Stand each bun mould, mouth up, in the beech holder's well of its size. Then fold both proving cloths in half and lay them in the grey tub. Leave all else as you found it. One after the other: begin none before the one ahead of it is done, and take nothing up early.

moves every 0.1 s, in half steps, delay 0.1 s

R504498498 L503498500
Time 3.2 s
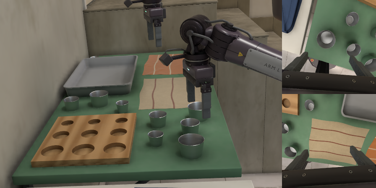C521 R504588594500600500480500598110e568483612 L529611488500600500479500598110e603587445

R503498500
R503498502499502502500
R504502505499506502500
R504506511497510500500
R506508515496512502500e512524514
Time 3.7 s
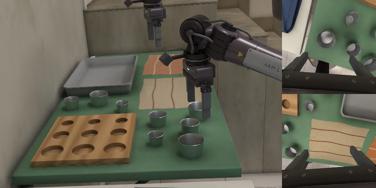C521 R504589595500600499483501598110e569484613 L529611488500600500479500598110e603587445

R506512515493516502500e517534521
R506520515490518503500e517538521
R508526513490520503500e515544519 L502500497
R508532506489520502500e515554519
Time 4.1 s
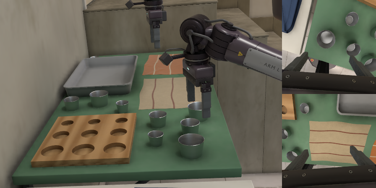C521 R505593599498600493495507600110e574492617 L529611488500600500480500598110e603587445

R508540499487520500500e514562518
R507546488487520498500e506570515
R503552472485518496500e499574512
R500556460484514495500e489580504
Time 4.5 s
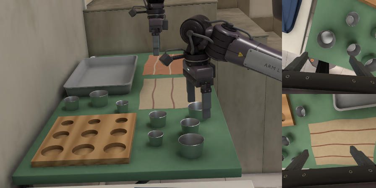C521 R505603598497599483511517598110e575506620 L529611488500600500479500598110e603586445

R494558445484512495500e482586497
R490556430485508494500e473582489
R487550418486504492500e462576481
R477542402488498493500e449568471
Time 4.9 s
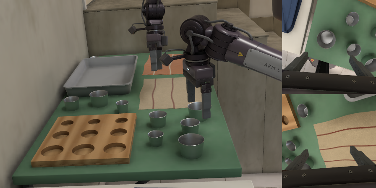C521 R503616585500596471520528594110e570523618 L529611488500600500480500598110e603587445

R477538397490494493500e442562464
R471528395494490495500e437550457
R471520395498488496500e430540450
R467508397501486498500e428526446
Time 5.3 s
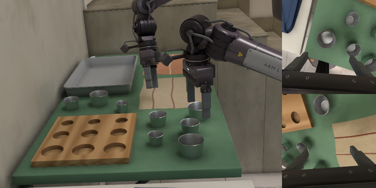C521 R497624562507593465516534593110e556535609 L529611488500600500479500598110e603587445

R467498405504484501500e425514440
R465490413509482502500e427500437
R465486423512482504500e433492436
R467482435515482506500e437486437
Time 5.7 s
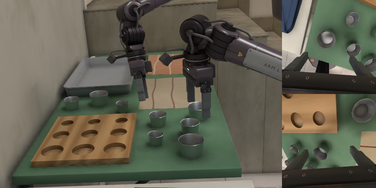C521 R490624544511595469506530595110e544536599 L529611488500600500480500598110e603587445

R467478445517482508500e444480438
R467476455517484508500e450474440
R468474466518486509500e458468446
R471474475517488511500e463472449
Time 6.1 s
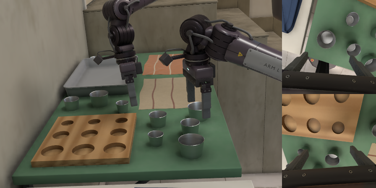C521 R481619531509598484490517598110e530529584 L529611488500600500480500598110e603587445

R473474482517488511500e473470457
R477478487516490509500e477476460
R482480491512494507500e484482468
R488484493508496506500e487488475
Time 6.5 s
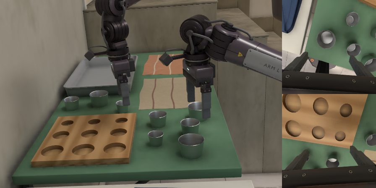C521 R475614527502600497481503598110e525524576 L529611488500600500480500598110e603587445

R492490497e491494483
R498496499502500501500e494496488
hold
hold
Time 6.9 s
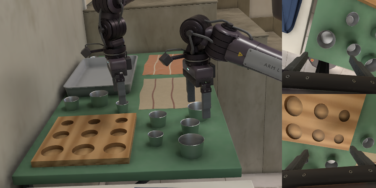C521 R473613527500600500480500598110e524523574 L529611488500600500480500598110e603587445

hold
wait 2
R507496498
hold
R504496498
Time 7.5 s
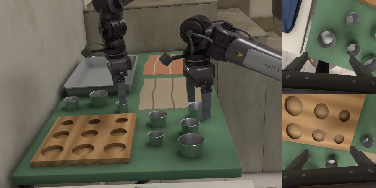C521 R473613526500600500480500598110e524522575 L529611488500600500479500598110e603587445

hold
hold
hold
B504497496
B512490487
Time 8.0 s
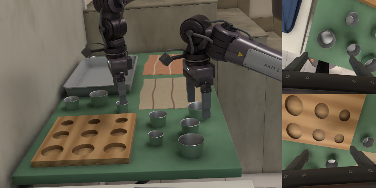C521 R473612527500600500480500598110e524522575 L529611488500600500480500598110e602587445

B521481476
B530473467
B537467460
B540463456
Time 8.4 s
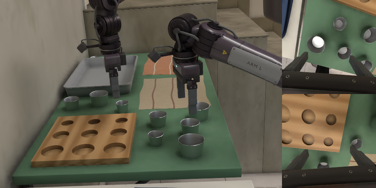C521 R466612541500600500487500599110e520523586 L519611499500600500486500599110e589587452

B541462455
B538465457
B533470462
B526476469
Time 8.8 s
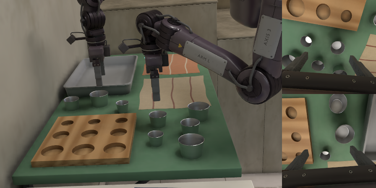C521 R452613576500600500500500600110e513522613 L499611527501600500500500600110e563587470

B518484479
B508493491
hold
hold
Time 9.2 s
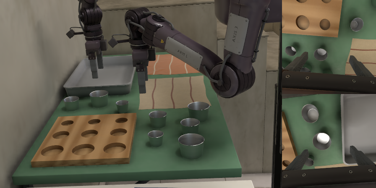C521 R448613594500600499507501600110e511522626 L492611541501600500507500600110e552587479

hold
hold
hold
hold
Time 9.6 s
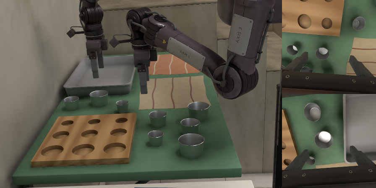C521 R449612592500600500507500600110e511522625 L493611540500600500506500600110e552587479

hold
hold
hold
L506504495500500503497
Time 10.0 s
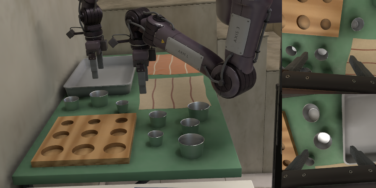C521 R449612593500600500507500600110e511522626 L492611541500600500506500600110e552587479

L509512492501500506489
L515520484502500511500
L521528479502500517478
L525536474501498521500
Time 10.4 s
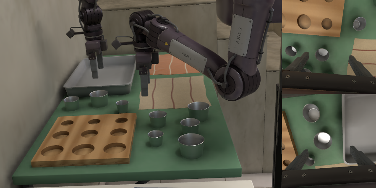C521 R449613593500600500507500600110e511522626 L495614538494600501506500600093e555588471

L528544473500498523496
L524550478501500518500
L518552483502500511500
L510550490
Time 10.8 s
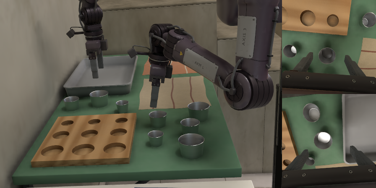C521 R449612593500600500507500600110e511522626 L499623534480598501506500600084e556587457

L504546495
L503540500
L503532500
L502522497
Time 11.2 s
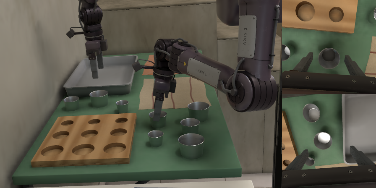C521 R449612593500600500507500600110e511522626 L500635533478598501505500600084e556586453

L502514497
hold
hold
hold
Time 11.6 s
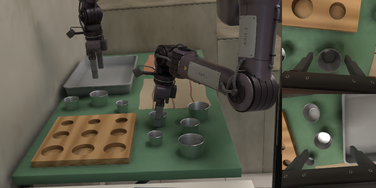C521 R449612593500600500507500600110e511522626 L500637533478598501505500600084e556586453

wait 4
L504498498500500500497
hold
hold
hold
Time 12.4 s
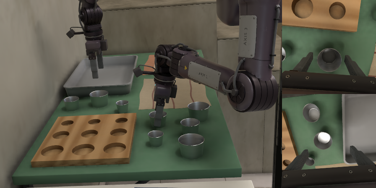C521 R449612593500600500507500600110e511522626 L501637533478598501505500600081e556586452

L501498498502500501497
hold
L501500498500500500497
hold
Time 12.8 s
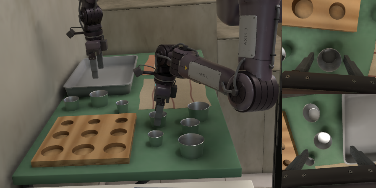C521 R449612593500600500507500600110e511522626 L501637533478598501505500600075e556586452

L501498498500500500497
hold
L501500498500500500497
hold
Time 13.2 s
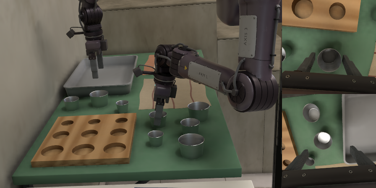C521 R449612593500600500507500600110e511522626 L500637533478598501505500600069e556586452

L501498498500500500497
hold
L503498500500500500497
hold
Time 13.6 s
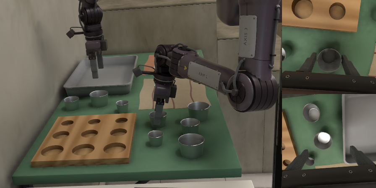C521 R449612593500600500507500600110e511522626 L500637533478598501506500600063e556586453

L502500497502500501497
hold
L501498498500500500497
L501498498
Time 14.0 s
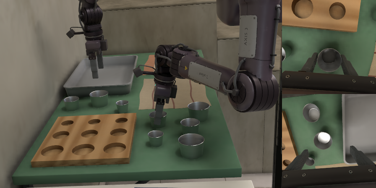C521 R449612593500600500507500600110e511522626 L501637532478598501506500600057e557586452

L501500498500500500497
hold
L501498498500500500497
hold
L501498498500500500497
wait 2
L504490498
